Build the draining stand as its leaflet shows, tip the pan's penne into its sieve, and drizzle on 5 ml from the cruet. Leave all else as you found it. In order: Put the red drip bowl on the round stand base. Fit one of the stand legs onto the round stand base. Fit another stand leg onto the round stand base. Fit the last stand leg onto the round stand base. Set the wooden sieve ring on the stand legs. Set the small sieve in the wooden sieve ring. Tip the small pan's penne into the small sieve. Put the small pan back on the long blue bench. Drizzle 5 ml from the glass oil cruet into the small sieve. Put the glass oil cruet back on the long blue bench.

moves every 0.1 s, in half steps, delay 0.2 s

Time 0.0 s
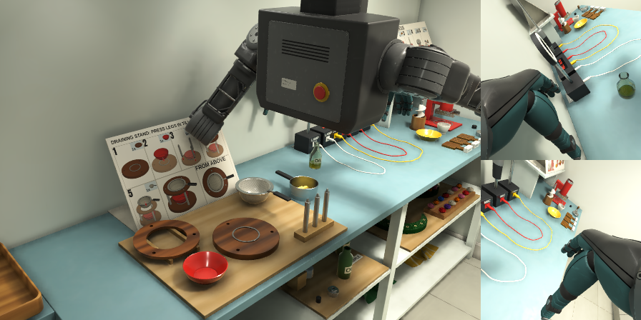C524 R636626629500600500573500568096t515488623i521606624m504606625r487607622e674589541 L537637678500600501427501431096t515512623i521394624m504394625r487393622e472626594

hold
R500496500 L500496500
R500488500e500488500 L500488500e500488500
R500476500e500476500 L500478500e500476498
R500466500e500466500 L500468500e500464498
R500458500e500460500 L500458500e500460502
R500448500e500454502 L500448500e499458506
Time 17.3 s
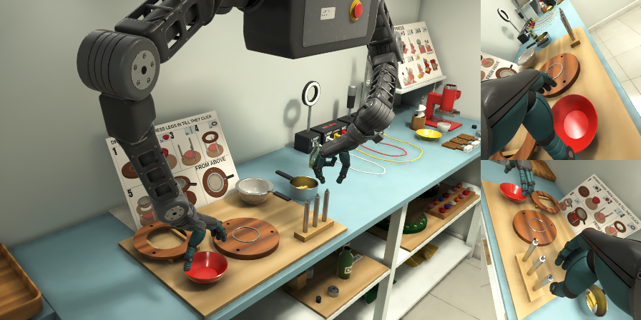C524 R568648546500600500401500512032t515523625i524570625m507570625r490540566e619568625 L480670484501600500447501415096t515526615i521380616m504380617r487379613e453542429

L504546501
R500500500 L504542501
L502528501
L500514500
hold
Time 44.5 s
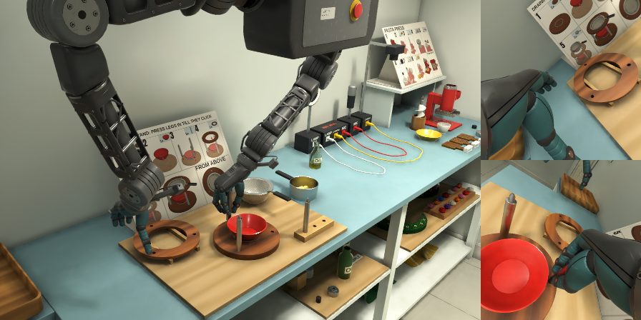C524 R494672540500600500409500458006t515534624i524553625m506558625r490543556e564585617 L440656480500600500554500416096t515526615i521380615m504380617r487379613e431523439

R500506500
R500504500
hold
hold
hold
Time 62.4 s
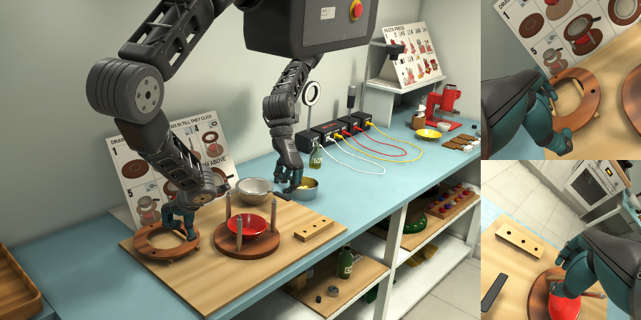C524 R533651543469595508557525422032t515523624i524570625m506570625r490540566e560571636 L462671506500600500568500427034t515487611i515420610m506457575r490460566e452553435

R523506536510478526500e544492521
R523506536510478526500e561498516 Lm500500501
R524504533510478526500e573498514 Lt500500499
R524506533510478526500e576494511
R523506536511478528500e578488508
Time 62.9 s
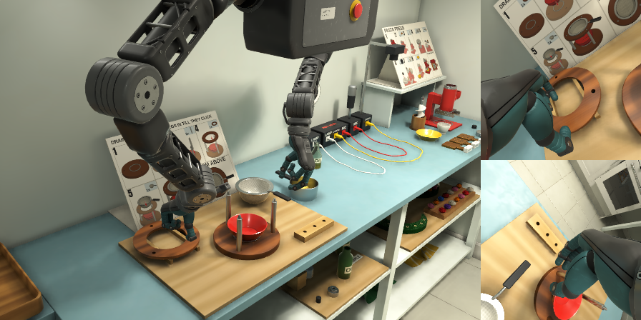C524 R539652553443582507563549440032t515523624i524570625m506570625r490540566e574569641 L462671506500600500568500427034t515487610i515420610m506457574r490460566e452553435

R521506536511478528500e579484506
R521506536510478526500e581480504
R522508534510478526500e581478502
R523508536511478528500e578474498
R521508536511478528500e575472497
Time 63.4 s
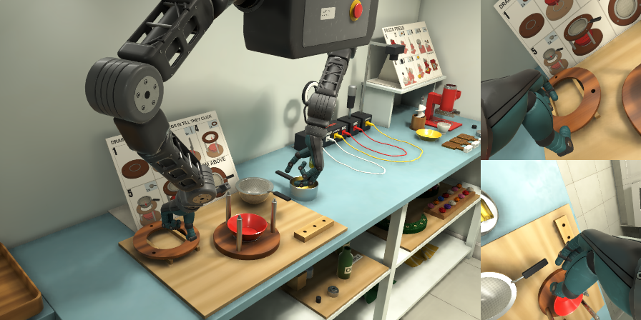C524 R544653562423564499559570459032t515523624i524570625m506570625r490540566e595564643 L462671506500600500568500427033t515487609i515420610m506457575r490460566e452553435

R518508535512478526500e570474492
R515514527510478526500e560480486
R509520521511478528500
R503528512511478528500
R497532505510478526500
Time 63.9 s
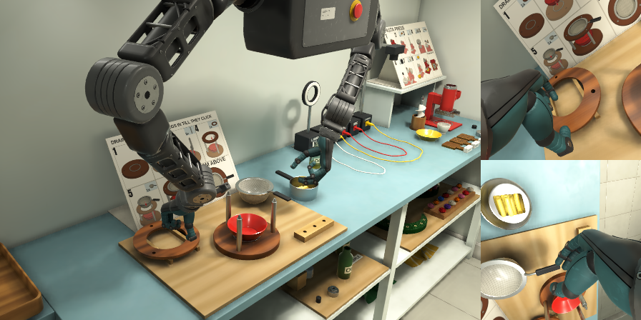C524 R548655569412546488547585476032t515523624i524570625m506570625r490540566e612558641 L462671506500600500568500427033t515487609i515420610m506457575r490460566e452553435

R492534500510478526500
R490536500510478526500
R491538498510478526500
R491538498510478526500
R491534498510480524500
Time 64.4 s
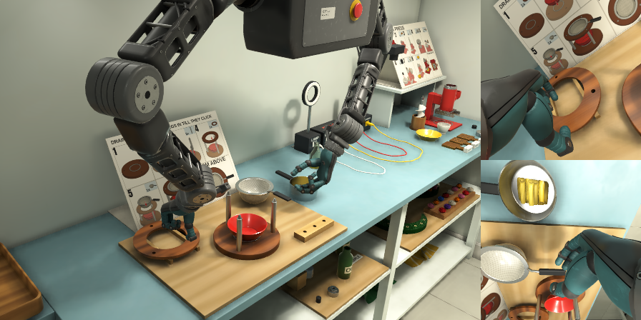C524 R546663570407525473528596493032t515523624i524570625m506570625r490540566e613563635 L462671506500600500568500427033t515487609i515420610m506457575r490460566e452553435

R491530498509482522500
R494522499506486517500
R498512499504490509500
R498504500
R500502500
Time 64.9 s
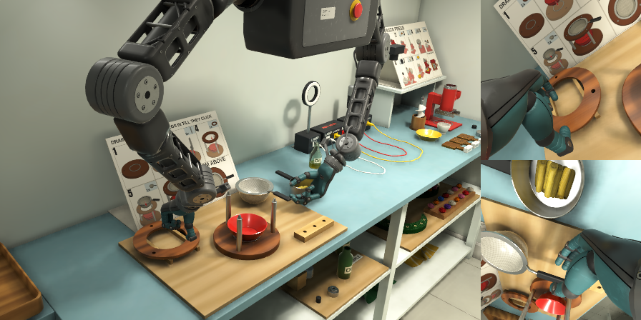C524 R545671569410509458509600503032t515523624i524570625m506570625r490540566e609569632 L462671506500600500568500427033t515487609i515420610m506457575r490460566e452553435

hold
hold
L500508500
L500520500
L502534500
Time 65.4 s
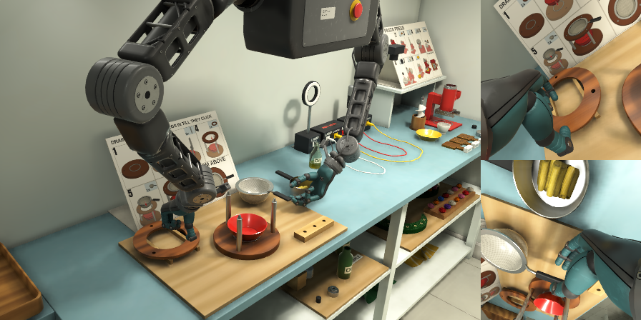C524 R545671569410509458508600504032t515523624i524570625m506570625r490540566e609569632 L462672506500600500568500427033t515487609i515420610m506457575r490460566e452554436

L502544500
L502548500
L500546500
L502536500
L502524500
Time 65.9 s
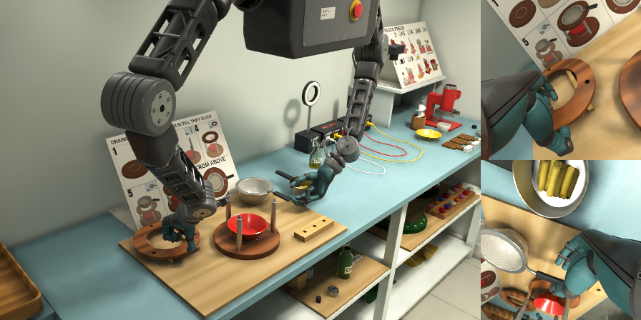C524 R545671569410509458508600504032t515523624i524570625m506570625r490540566e609569632 L462683506500600500568500427033t515487609i515420610m506457575r490460566e458561438

L500512500
hold
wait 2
Lt501495497i501505497
hold
Lt501495497
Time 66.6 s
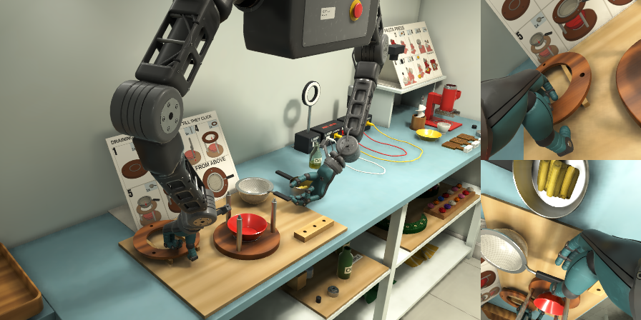C524 R545671569410509458508600504032t515523624i524570625m506570625r490540566e609569632 L463686506500600500568500427029t516484608i516423608m506457575r490460566e460564439

Lt501495499i501505500
hold
Lt500497500i500505500
Lt500498500i500505500
Li500505500
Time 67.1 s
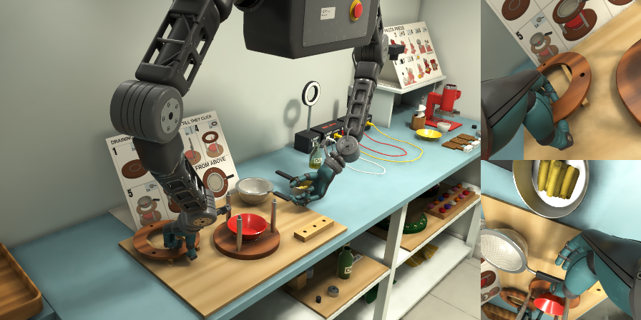C524 R545671569410509458508600504032t515523624i524570625m506570625r490540566e609569632 L463686506500600500568500427020t517478606i517429608m506457575r490460566e460564439

Lt500501500i500501500m500500499
Lt500497499i501504498m500500497r500500498
Lt500492498i501507496r500500497
Lt500491497i501508496m500500497r500500497
L500494500t501490497i502511496m500500497r500500497
L498482500m500500497r500500497
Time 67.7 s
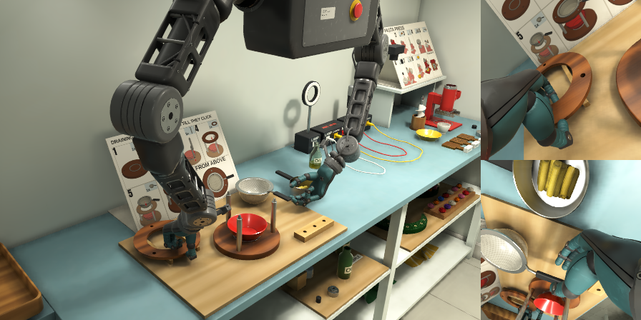C524 R545671569410509458508600504032t515523624i524570625m506570625r490540566e609569632 L463686506500600500568500427018t516477606i517432607m506457572r490460564e460564439

L500464500i502511497m500500497r500500497e477476491
L507448503m500500497r500500497
L519432502m500500497r500499497
L533418502
L542410504i502512494m500500497r500499498
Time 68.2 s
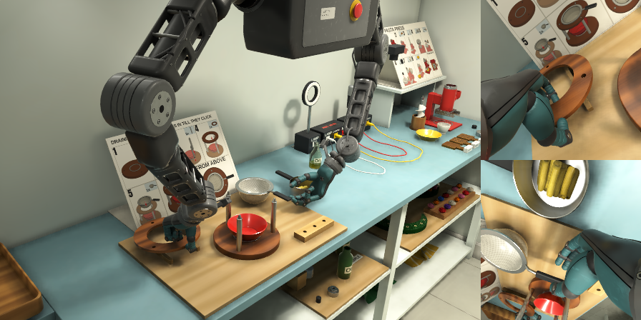C524 R545671569410509458508600504032t515523624i524570625m506570625r490540566e609569632 L463677506500600500568500427017t517475606i517431608m506457567r490460559e455557436

L546408506
L557416507
L572430508m500499499r500499499
L589454510e533514490
R500500500 L599476512e554534493
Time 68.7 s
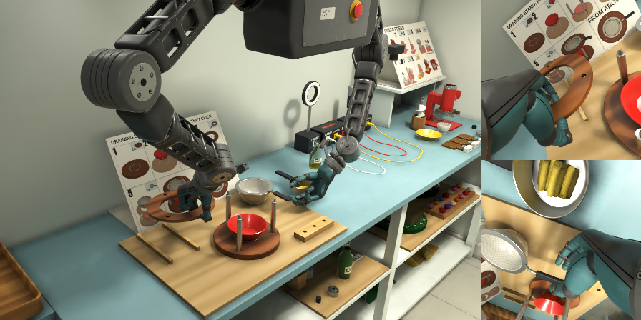C524 R545671569410509458508600504032t515523624i524570625m506570625r490540566e609569632 L477654507500600500568500427017t517475606i518431608m506456564r490458556e453547432

L604492513
L605496510500500500500
L603498509
L595498511500498500500
L576498507
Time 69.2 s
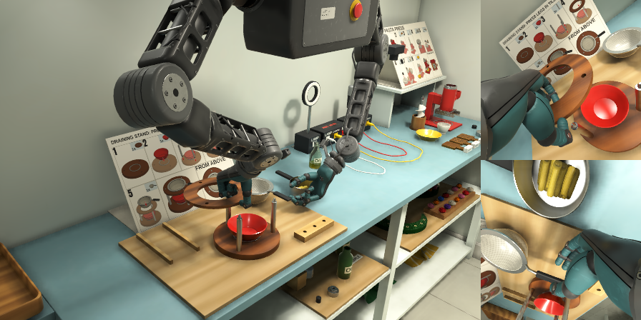C524 R545671569410509458508600504032t515523624i524570625m506570625r490540566e609569632 L506649510500600500568500427017t517475606i518431608m506456563r490457556e471557430

L548498505
L525498502
hold
hold
L500500500
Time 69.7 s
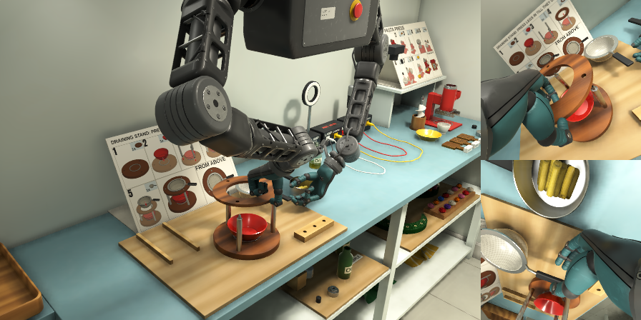C524 R545671569410509458508600504032t515523624i524570625m506570625r490540566e609569632 L519649512500600500569500427017t517475606i518431608m506456563r490457556e482561431

hold
L500506502502500501500
L500518500505498503500
L502528500506496507500
L504534501506496509500
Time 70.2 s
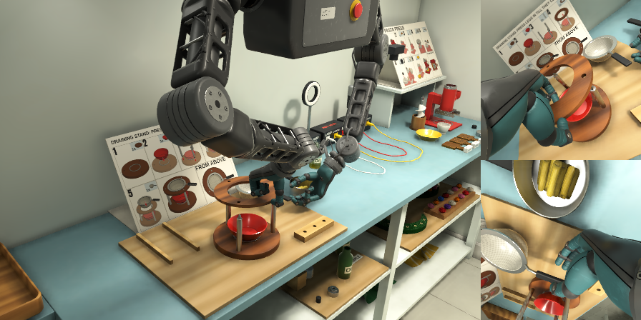C524 R544671569410509458508600504032t515523624i524570625m506570625r490540566e609569632 L519650512499600502569502428017t517475606i518431608m506456563r490457556e482562431

L504532501
L500526500503500503500
L498520500t501493498r500499500
L500516500
L500512500
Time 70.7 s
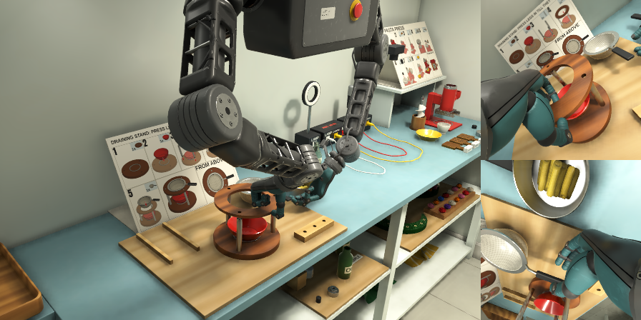C524 R544671569410509458508600504032t515523624i524570625m506570625r490540566e609569632 L519658512494600505570508429017t517475606i518431608m506456563r490457556e486565434

hold
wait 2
L500500500t500496499i501506497
Lt499500500i500501500
Lt500502500i500498500
Lt500505501i500497500
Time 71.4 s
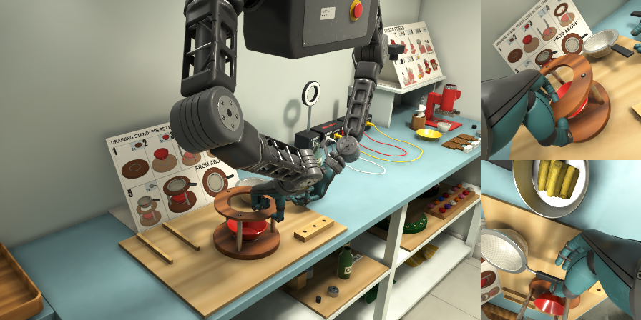C524 R545671569410509458508600504032t515523624i524570625m506570625r490540566e609569632 L519660512494600505570507429018t517476606i517430609m506456563r490457556e486566435

Lt499511503i499490500m500501503r500501502
Lt498511505i498489502m500500506r500501505
Lt498506502i498493502m500501507r500501505
Lt499501500i499499501m500500506r500501505
Lm500500505r500501505
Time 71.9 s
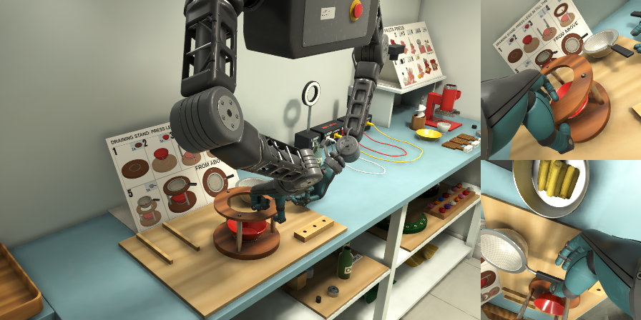C524 R545671569410509458508600504032t515523624i524570625m506570625r490540566e609569632 L519660512494600505570508429034t516487610i516419610m506456567r490458559e486566435

Lr500501504
Lm500500502r500501503
hold
hold
R491502498 L500488500
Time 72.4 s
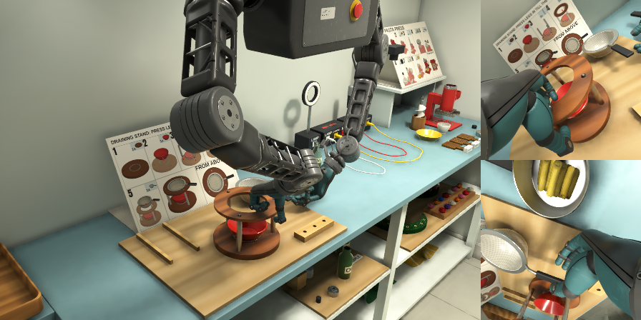C524 R545671569410509458508600504032t515523624i524570625m506570625r490540566e609569632 L519660512494600505570508429034t515487609i515420610m506456574r490460566e486566435

R480504494500502500500 L500470500
R466508487 L493446497e478480485
R461510484500502500500 L482430494500506498500
R462508488 L449444483498518499500
R473504492500502500500 L418470474498528499500
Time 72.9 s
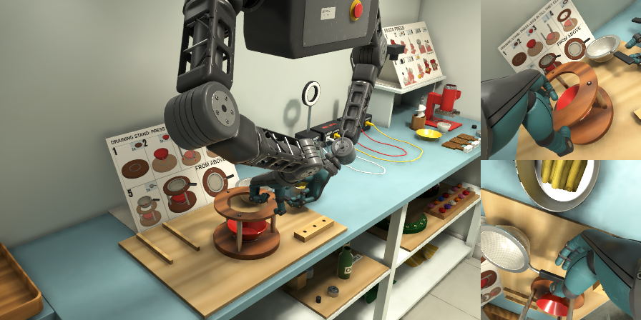C524 R537672566409509459508600504032t515523624i524570625m506570625r490540566e607572630 L516648511495600505568507427034t515487609i515420610m506457574r490460566e481561431

R485502497 L400488470498532500500
L398494468498534500500
L399496470498536499500
R500500500 L396496469498536499500
L398498468498534499500
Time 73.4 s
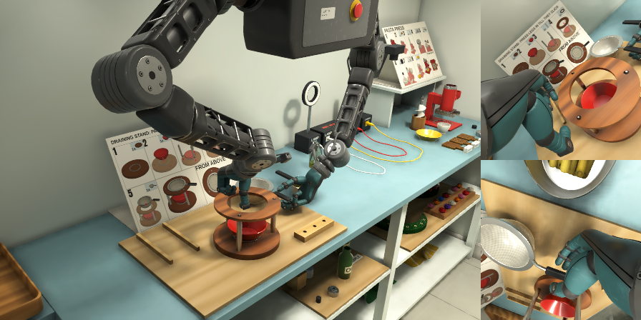C524 R535673566409509460508600504032t515523624i524570625m506570625r490540566e605574629 L493645503497600503545504411034t515487609i515420610m506457574r490460566e450543431

L398498468498534499500
L398498468498536499500
L398496468498534499500
L405496471498532499500
L418498474498528499500
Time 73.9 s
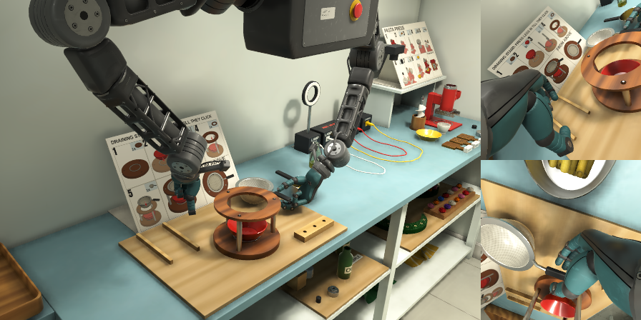C524 R535673565409509460508600504032t515523624i524570625m506570625r490540566e605574629 L462644494499600501510501401034t515487609i515420610m506457574r490460566e429520441

L440500481498520499500
L462500488500512498500
L482500494500506500500
hold
hold
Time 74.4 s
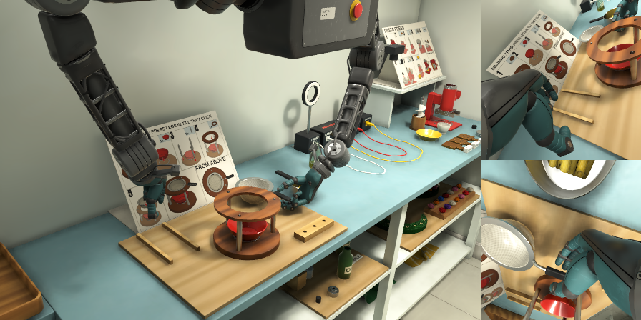C524 R535673565409509460508600504032t515523624i524570625m506570625r490540566e605574629 L451643490500600500496500400034t515487609i515420610m506457574r490460566e425511445

hold
Rt500504500i500496500m500495500
hold
Rt500504500m500495500
Rt500504500i500496500m500495500
Rt500504500m500495500
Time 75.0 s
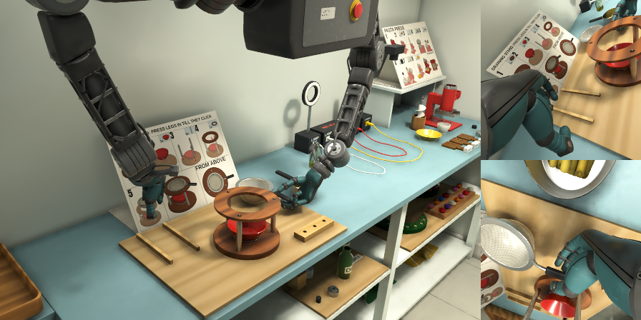C524 R535673565409509460508600504024t515527624i524567625m506565625r490540566e605574629 L451643490500600500496500400034t515487609i515420610m506457574r490460566e425511445

Rt500504500i500496500m500494499
Rt500504500i500496500m500494499
Rt500504500i500496500m500495500
Rt500504500i500496500m500496500
Rt500504500i500496500m500496500
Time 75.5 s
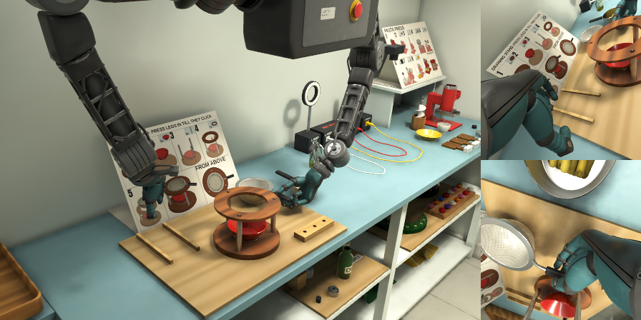C524 R535673565409509460508600504010t515534624i524560625m506556625r490540566e605574629 L451643490500600500496500400034t515487609i515420610m506457574r490460566e425511445

Rt499500500i500496500
Rt500499500i500496500m500501500
Ri500496501m500501500
Ri500495500
Rt500503499i500498499m500499499
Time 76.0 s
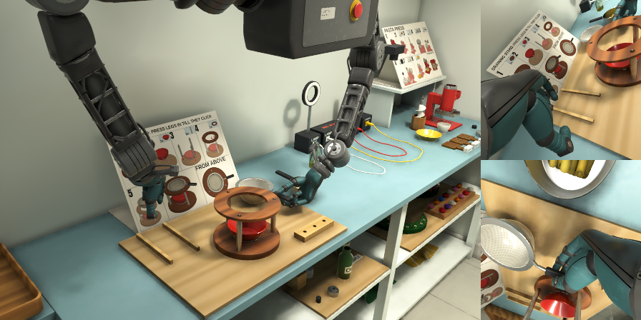C524 R535673565409509460508600504008t515533625i524555626m507556626r490540566e605574629 L451643490500600500496500400034t515487609i515420610m506457574r490460566e425511445

Rt502519494i498493496m499491496r500500499
Rt504534485i496486493m498484492r500500497
Rt506541477i495479489m498480488
R500494500r500500497
R500482500r500500497
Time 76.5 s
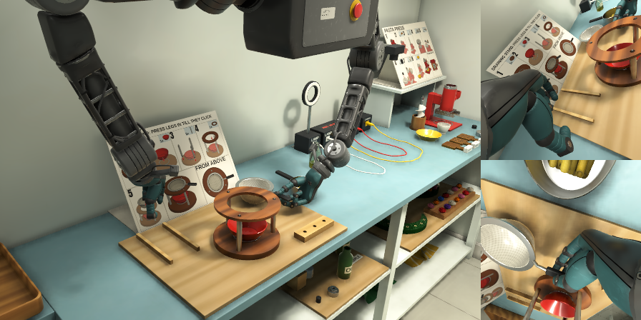C524 R535673566409509460508600504002t514537624i523553625m502554625r490540563e605574629 L451643490500600500496500400034t515487609i515420610m506457574r490460566e425511445

R500466500i496479489
R499450496t505538478r500500497
R497436488500504502500e520476516
R495426477502510501500r500501497e519480510
R493420469502512501500e519486504
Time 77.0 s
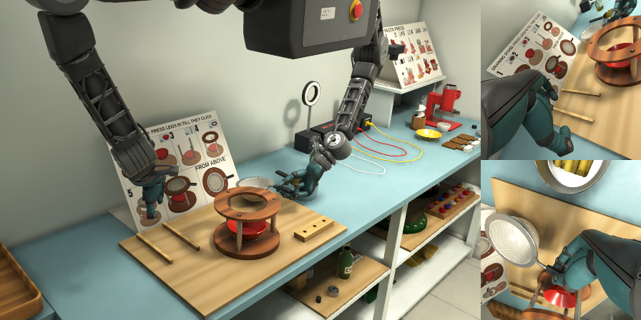C524 R534662564408509461508600504002t517537624i524554625m506552624r490540559e610569632 L451643490500600500496500400034t515487609i515420610m506457574r490460566e425511445

R492418465503514503500e518492498
R490418465503514503500r500501499
R491418463502514501500
R489428453502516501500
R484442440503516503500
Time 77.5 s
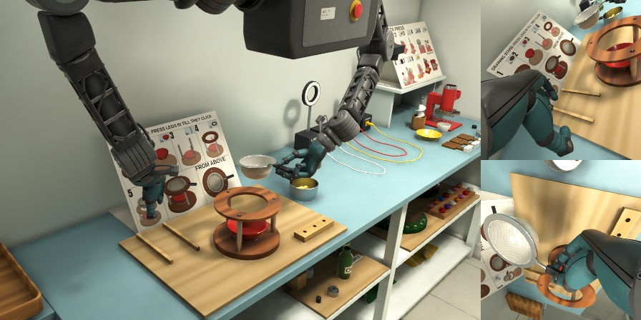C524 R532639555404509474508600506002t517537624i525554625m506552624r490542556e614567631 L451643490500600500496500400034t515487609i515420610m506457574r490460566e425511445

R478460425503516503500
R477482419503516503500
R476498413503514503500t502539478r500501499
R476506413502514501500e464558410
R476506413502514501500
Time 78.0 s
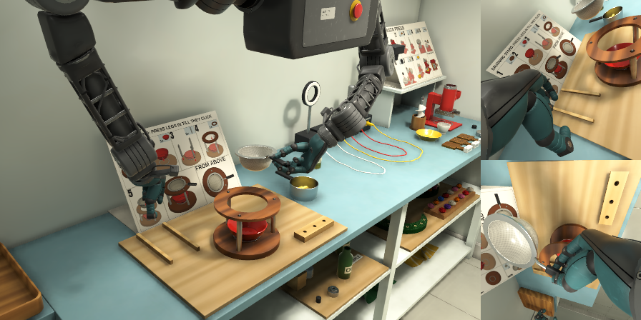C524 R526632534401507488506600507002t517537624i525554625m506552624r490543556e610581614 L451643490500600500497500400034t515487609i515420610m506457574r490460566e425511445

R476506413502514501500
R477506413502514501500
R476506413502512501500
R476506415502512500500
R476506417502512500500
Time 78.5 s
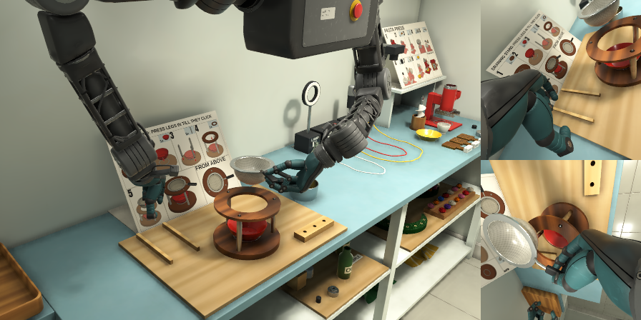C524 R519634511400506501506599509002t517537624i525554625m506552624r490543555e602591587 L451643490500600500496500400034t515487609i515420610m506457574r490460566e425511445

R482504430502510500500
R487502454502508500500
R494502475
hold
R500500498
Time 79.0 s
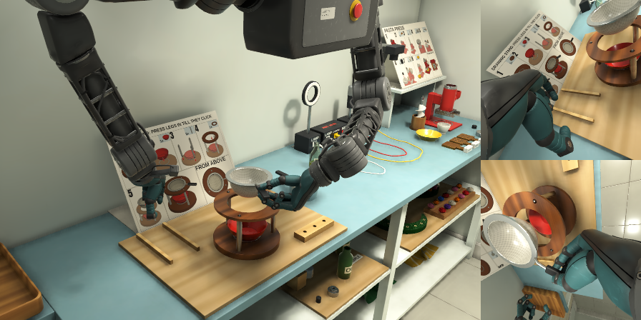C524 R516635498401506509507599509002t517537624i525554625m506552624r490543555e596591567 L451643490500600500496500400034t515487609i515420610m506457574r490460566e425511445

Rt501539478
hold
R500506500
R500518500502500500500
R498532500
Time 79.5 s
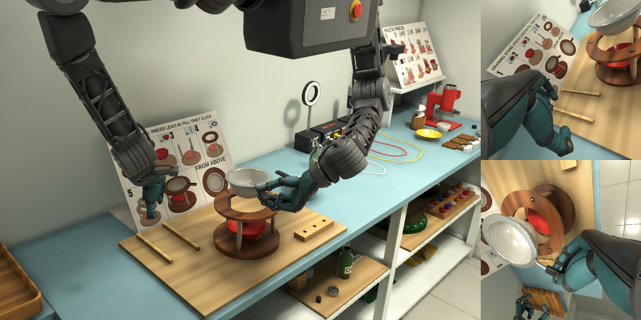C524 R516635498401506508507599509002t516537624i524554625m506553624r490543555e595591567 L451643490500600500496500400034t515487609i515420610m506457574r490460566e425511445

R498546500504500499500
R498550500
R500548498502500500500
R500544500502500500500
R500540500
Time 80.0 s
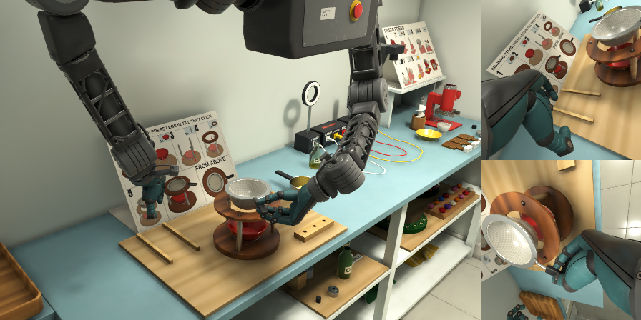C524 R515647498401506509507599511002t516537624i524554625m506553624r490543555e592591564 L451643490500600500497500400034t515487609i515420610m506457574r490460566e425511445

R500530500
R500522500
R500514500
R500506500
hold
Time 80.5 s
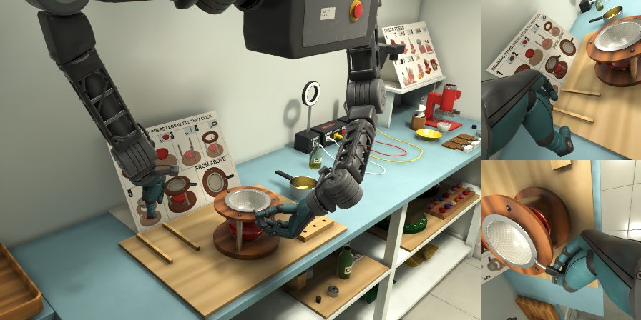C524 R515654498401506509507599512002t516537624i524554625m506553624r490543555e590591562 L451643490500600500496500400034t515487609i515420610m506457574r490460566e425511445

hold
Rt499521492i497489496m499490495
Rt499500500i500499500m500499500
Rt500498500i500502500m500502500
Rt500497500i500504500m500504500
Rt499492499i500511499m500512499r500499502
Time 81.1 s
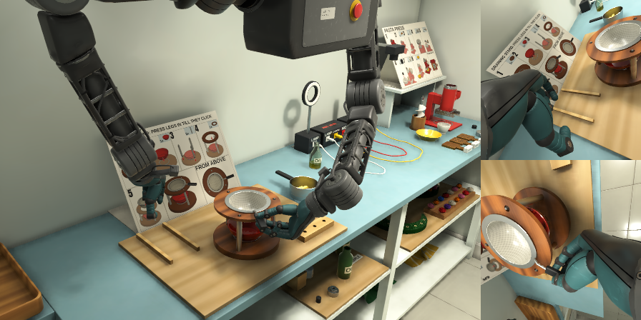C524 R515654498401506509507599512006t516534624i525556626m506554625r490543555e590591562 L451643490500600500496500400034t515487609i515420610m506457574r490460566e425511445

Rt499486499i500515499m500516500r500499505
Rt499490500i499511500m500512501r500499506
Rt499496501r500499505
Rr500499505
Rr500499504
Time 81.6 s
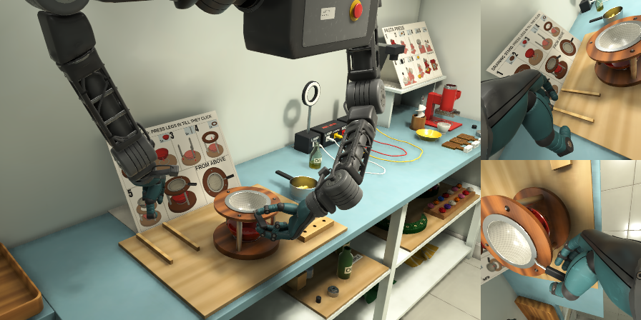C524 R515654498401506509507599512033t515522624i524570625m506570625r490542562e590591562 L451643490500600500496500400034t515487609i515420610m506457574r490460566e425511445

Rt500501500r500499503
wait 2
R512500499t500489500i500511500m500512500
R528500497t500477500i500523500m500524500
R551498496498502500500t500467498i500529500m500533499e518498506
R562496500493506504500i500521499m500524499
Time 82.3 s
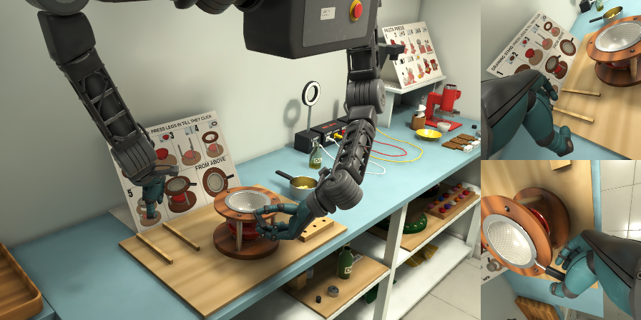C524 R517654498401506509507599512045t515517625i524577626m506577626r490540566e591591562 L451643490500600500496500400034t515487609i515420610m506457574r490460566e425511445

R556496511485514508500i500511499
R545496518480520511500i500505499m500504500
R536496522478524511500i500503499
R532496523476524512500
R532496523474524512500
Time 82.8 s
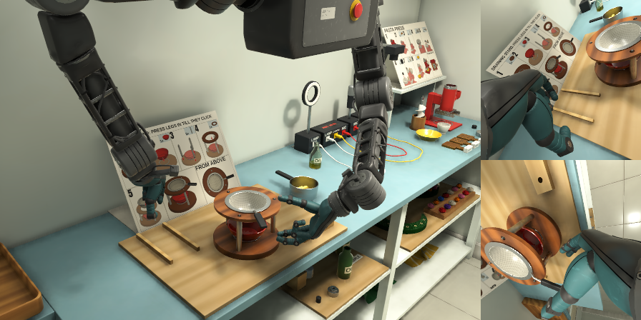C524 R531653500402502520502600500096t515488623i524605625m507606625r490540566e598590565 L451643490500600500496500400034t515487609i515420610m506457574r490460566e425511445

R530496524474524512500
R530494524474526512500
R530494524476526512500
R530494524476524512500
R528494524474524512500
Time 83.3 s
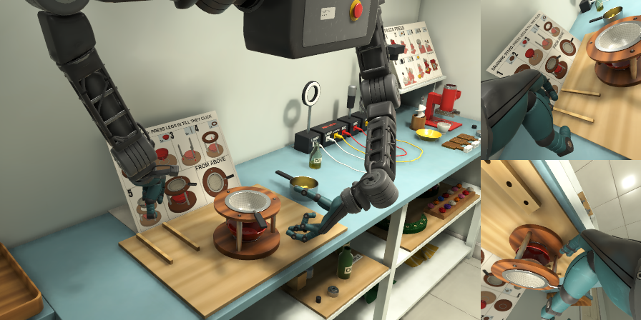C524 R540652508409499542488597477096t515488623i524603625m507607625r490540566e603589568 L451643490500600500496500400034t515487609i515420610m506457574r490460566e425511445

R530496524474524512500
R530494524476524512500
R529494526476524512500
R525496529474526512500
R524500531474526512500
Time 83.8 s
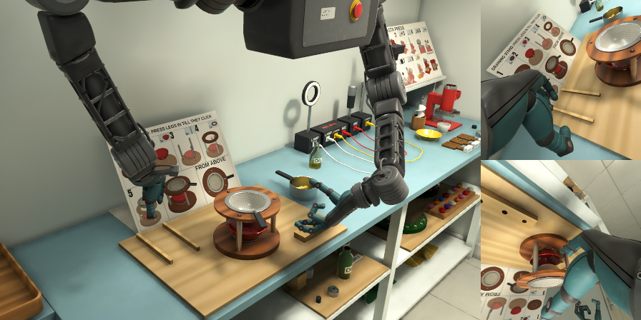C524 R548650515421501561470587460096t515488623i524603625m507607625r490540566e608588572 L451643490500600500496500400034t515487609i515420610m506457574r490460566e425511445

R520500534477524514500
R516504541477524514500e506500527
R513508546474524512500
R510510551476524512500
R507512554476524512500
